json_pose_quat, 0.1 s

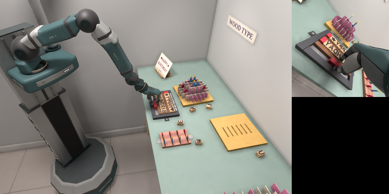R 520 396 36, 10 -3 -99, 69 72 5, 5, tips 16 32 124, 16 58 126, 7 45 63. Base. Camera 1028 -271 824, -49 57 -66, 78 62 -5
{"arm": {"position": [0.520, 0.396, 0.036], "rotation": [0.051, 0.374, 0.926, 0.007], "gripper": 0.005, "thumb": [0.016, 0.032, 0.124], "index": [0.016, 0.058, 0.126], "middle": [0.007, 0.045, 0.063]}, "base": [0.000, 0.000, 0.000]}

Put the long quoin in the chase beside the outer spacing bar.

{"arm": {"position": [0.519, 0.396, 0.036], "rotation": [0.051, 0.373, 0.926, 0.006], "gripper": 0.000, "thumb": [0.018, 0.047, 0.119], "index": [0.019, 0.044, 0.121]}}
